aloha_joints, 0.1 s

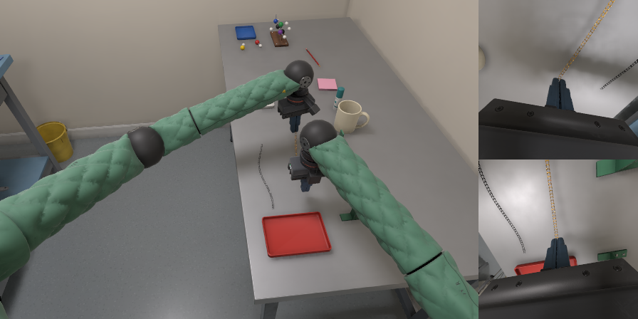R joints 69 38 -69 104 74 -98 -157, 785 -130 54, 6 3 -100, 62 -79 1, 0. L joints 71 9 -56 58 -122 101 -92, 1004 3 55, 2 -5 -100, -75 66 -4, 1. Torso joints 615. Camera 195 -268 794, 58 36 -73, 51 -86 -1
[1.242, 0.157, -0.970, 1.011, -2.133, 1.769, -1.614, 0.01, 1.212, 0.664, -1.199, 1.813, 1.284, -1.711, -2.746, 0.00, 0.615]

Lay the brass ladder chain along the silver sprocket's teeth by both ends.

[1.262, 0.168, -0.930, 1.057, -2.128, 1.762, -1.622, 0.00, 1.243, 0.691, -1.161, 1.853, 1.297, -1.710, -2.745, 0.00, 0.615]
